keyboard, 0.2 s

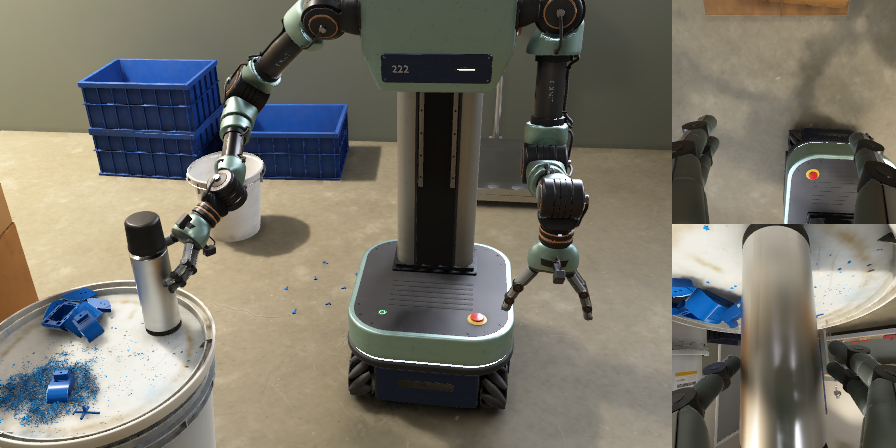R -406 777 1197, -59 46 -66, 74 0 -67, 87, tips 0 -52 146, 12 52 147, -12 51 147. L 368 808 1078, 0 100 0, -98 0 18, 126, tips 0 75 145, 12 -74 147, -12 -74 147. Camera 1317, -2 49 87, 100 4 0

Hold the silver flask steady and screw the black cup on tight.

R> x16 index 0 -5 0 middle 0 -6 0
